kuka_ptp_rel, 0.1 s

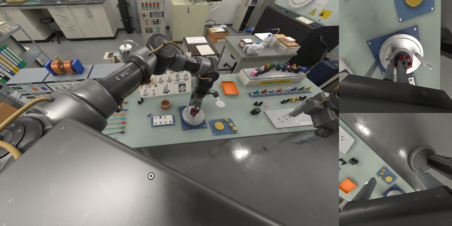R joints 130 39 -128 115 -68 22 -110, 480 -311 1181, 0 0 -100, -100 0 0, 110. L joints 91 -2 -119 63 -64 13 -112, 594 58 963, 0 0 -100, -100 -1 0, 9. Torso joints 863. Base. Camera 116 29 1547, 51 23 -82, 41 -91 0

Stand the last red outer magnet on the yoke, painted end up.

R: PTP_REL {A1 -0.04, A2 -0.02, A3 -0.03, A4 -0.11, A5 0.01, A6 0.02, A7 -0.09}
L: PTP_REL {A1 -0.19, A2 -0.14, A3 -0.14, A4 -0.35, A5 0.12, A6 0.05, A7 -0.14}
L: GRIP(6.0)
